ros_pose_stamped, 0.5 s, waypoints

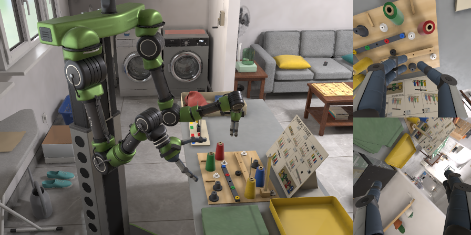R 540 -169 1231, 62 61 -50, -20 73 65, 126, tips 0 -75 146, 12 74 147, -12 74 147. L 455 450 1016, -1 0 -100, -25 97 1, 20, tips 0 19 145, 12 -18 147, -12 -18 146. Base. Camera 1007 -1124 1932, -45 77 -45, 87 50 0
right_pose: {position: {x: 0.5403, y: -0.1692, z: 1.2306}, orientation: {x: 0.028, y: 0.864, z: 0.363, w: 0.347}}
right_gripper: {position: 0.1261}
right_thumb: {thumb_x: 0.0000, thumb_y: -0.0749, thumb_z: 0.1456}
right_index: {index_x: 0.0115, index_y: 0.0737, index_z: 0.1467}
right_middle: {middle_x: -0.0115, middle_y: 0.0737, middle_z: 0.1467}
left_pose: {position: {x: 0.4548, y: 0.4497, z: 1.0164}, orientation: {x: 0.126, y: -0.992, z: -0.003, w: 0.003}}
left_gripper: {position: 0.0201}
left_thumb: {thumb_x: 0.0000, thumb_y: 0.0191, thumb_z: 0.1453}
left_index: {index_x: 0.0115, index_y: -0.0182, index_z: 0.1467}
left_middle: {middle_x: -0.0115, middle_y: -0.0181, middle_z: 0.1464}
base: {forward: 0.0000, left: 0.0000, turn_left: 0.000}

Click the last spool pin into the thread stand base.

right_pose: {position: {x: 0.5406, y: -0.1695, z: 1.2304}, orientation: {x: 0.028, y: 0.864, z: 0.363, w: 0.347}}
right_index: {index_x: 0.0115, index_y: 0.0736, index_z: 0.1468}
right_middle: {middle_x: -0.0115, middle_y: 0.0736, middle_z: 0.1468}
left_pose: {position: {x: 0.6056, y: 0.3262, z: 0.9994}, orientation: {x: 0.099, y: -0.995, z: 0.000, w: -0.001}}
left_gripper: {position: 0.0203}
left_thumb: {thumb_x: 0.0000, thumb_y: 0.0187, thumb_z: 0.1453}
left_index: {index_x: 0.0115, index_y: -0.0176, index_z: 0.1466}
left_middle: {middle_x: -0.0115, middle_y: -0.0182, middle_z: 0.1463}
base: {forward: 0.0000, left: 0.0001, turn_left: 0.000}
